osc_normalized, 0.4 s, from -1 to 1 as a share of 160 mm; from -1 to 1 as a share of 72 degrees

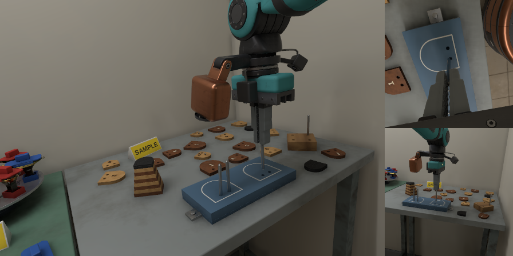R 513 164 105, 1 0 -100, -90 -43 -1, 4. Camera 93 328 263, 96 -7 -28, -10 -99 -11

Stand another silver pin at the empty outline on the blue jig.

[0.000, -0.001, -0.012, 0.002, 0.003, 0.000, 1.00]
